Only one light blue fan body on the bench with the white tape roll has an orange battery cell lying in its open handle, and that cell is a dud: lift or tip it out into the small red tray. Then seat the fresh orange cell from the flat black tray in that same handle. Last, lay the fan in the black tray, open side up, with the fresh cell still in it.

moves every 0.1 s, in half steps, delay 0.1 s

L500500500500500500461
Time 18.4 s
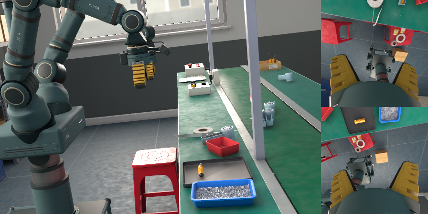C513 R480552554500600500497500400087e402471564 L481566682500600500497500400087e415472708

L509510493
L525524485500498498500
L543544473500498496500
L559558466499498494500
L566564461501496494500
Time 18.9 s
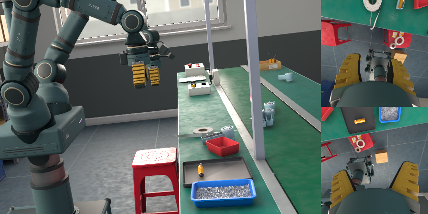C513 R480551555500600500497500400087e402471564 L487573678501600500498500400050e420475706

L568566459501496494500
L568568457499496494500
L568568459499498494500
L568566461499496492500
L568566459
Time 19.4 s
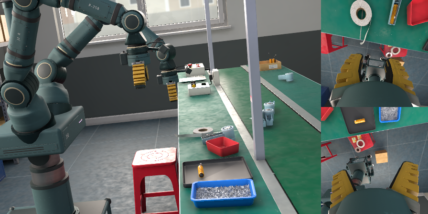C513 R480552554500600500497500400087e402471564 L505590667506600500501500400049e438490695

L568568459499496494500
L570568458501496492500
L568566459501496492500
L566564459499498492500
L557556466499498494500
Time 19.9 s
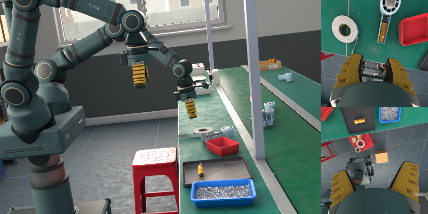C513 R480552554500600500497500400087e402471564 L523608656511599501505500400049e452510684

L542542476500498496500
L525524485500498496500
L511510493
hold
hold
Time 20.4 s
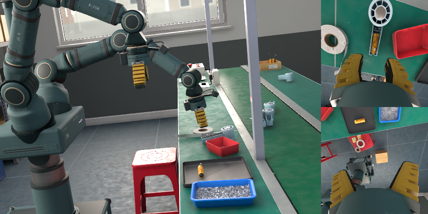C513 R480552554500600500497500400087e402471564 L531616651513599501506500400049e457524678

L500504500500500500473
L504522502
L508540503
L510552503
L510552501
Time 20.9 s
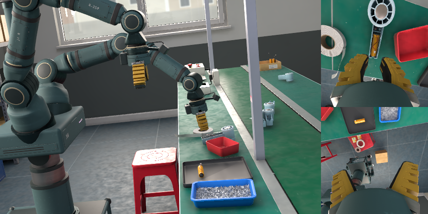C513 R480552554500600500497500400087e402471564 L532621652513599501506500400024e457528677

L508544501
L506534501
L502518500
L500508500
hold
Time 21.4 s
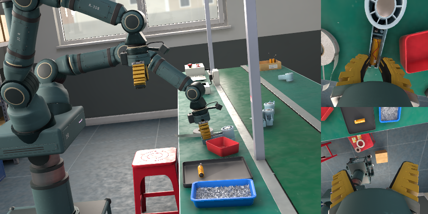C513 R480552554500600500497500400087e402471564 L533630652513599501506500400024e459537676

L500500500500500500476
hold
hold
hold
L500504500
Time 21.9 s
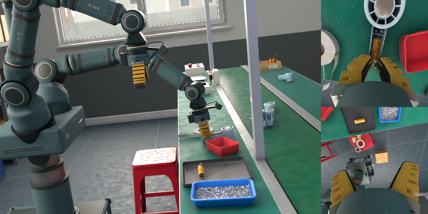C513 R480551554500600500497500400087e402471564 L533630652514599501506500400003e459537676

hold
hold
hold
R508514503500510500461 L496480502
R519530508500520500500 L492458503
